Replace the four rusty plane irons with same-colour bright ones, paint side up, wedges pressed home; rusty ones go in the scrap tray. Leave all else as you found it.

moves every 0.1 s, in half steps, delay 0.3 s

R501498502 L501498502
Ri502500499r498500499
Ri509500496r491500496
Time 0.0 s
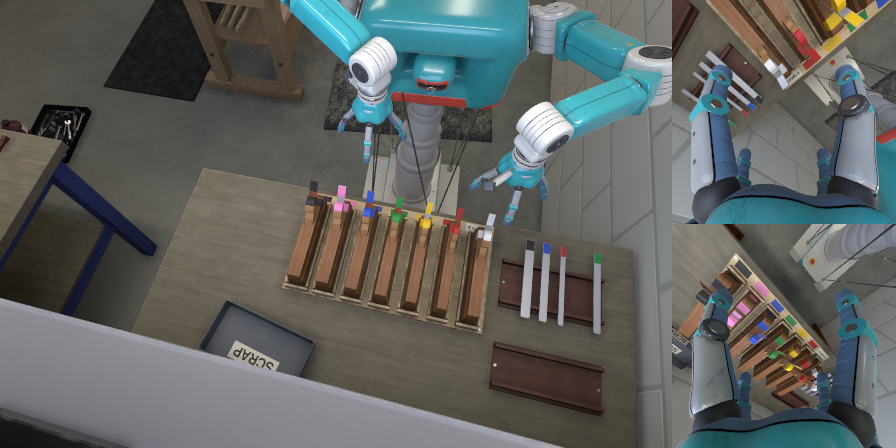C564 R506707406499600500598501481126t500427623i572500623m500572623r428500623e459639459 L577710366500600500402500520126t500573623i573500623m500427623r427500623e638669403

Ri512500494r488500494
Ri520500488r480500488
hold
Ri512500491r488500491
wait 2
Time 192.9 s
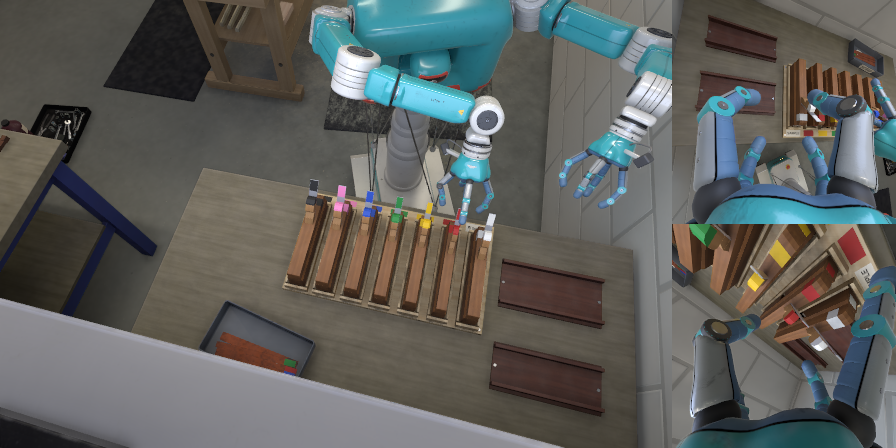C564 R557728370486582445597500475069t500459623i595500609m500541623r407500611e497677426 L613707362457570443439431461070t500542623i541500623m500459623r459500623e669700449

R500468523502500499500
R500484511r498500498
Rr498500498
hold
Rr498500498
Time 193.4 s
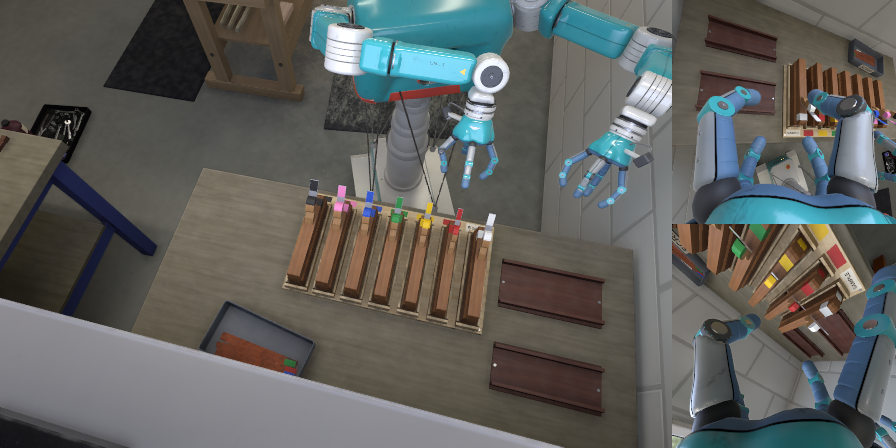C564 R557712381486583445597500475070t500458623i596500609m500542623r407500611e494667430 L613707362457570443439431460070t500542623i541500623m500459623r459500623e669700449

Rr498500498
hold
Rr495500496
hold
hold
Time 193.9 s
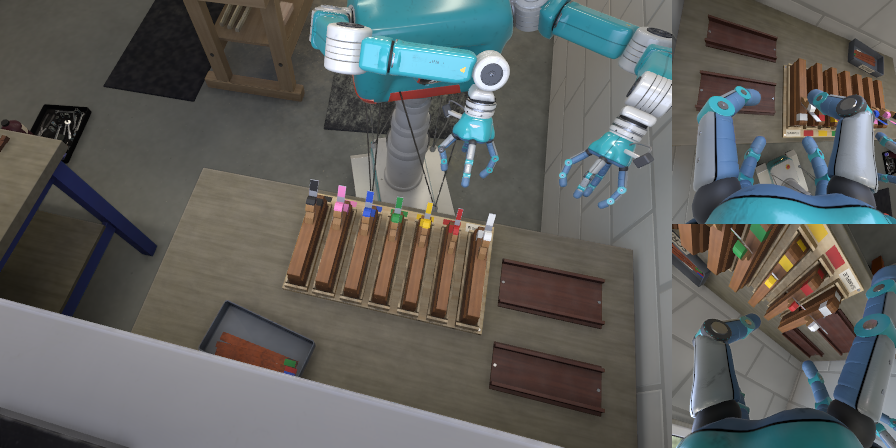C564 R557711381486583446597500475070t500458623i596500609m500542623r408500613e494667431 L613707362457570443439431460070t500542623i541500623m500459623r459500623e669700449

hold
hold
hold
hold
hold
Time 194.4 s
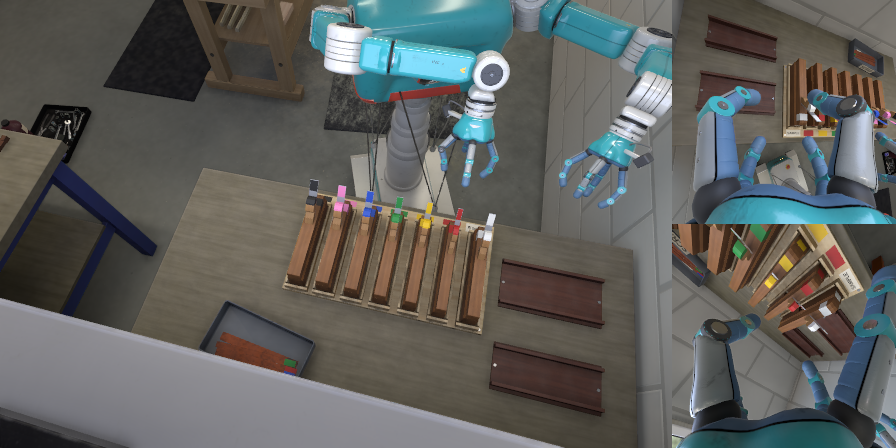C564 R557711381486583446597500475070t500458623i596500609m500542623r404500609e494667431 L613707362457570443439431460070t500542623i541500623m500459623r459500623e669700449

hold
hold
hold
hold
hold
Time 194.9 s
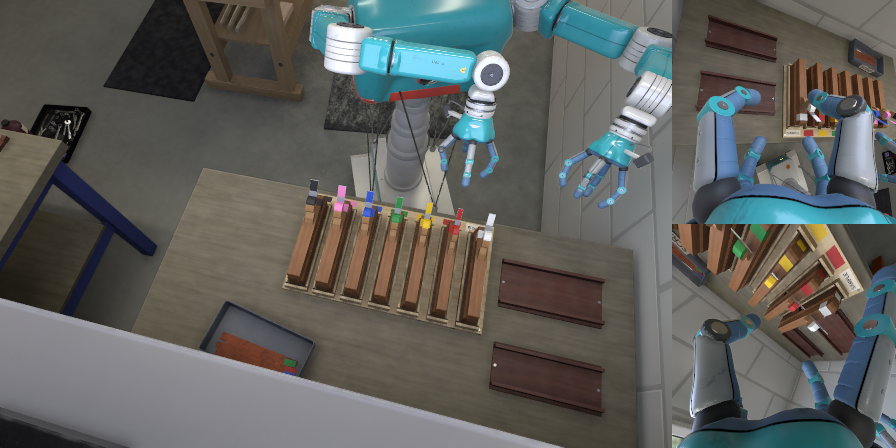C564 R557712381486583446597500475070t500458623i596500609m500542623r404500609e494667431 L613707362457570443439431460070t500542623i541500623m500459623r459500623e669700449

done
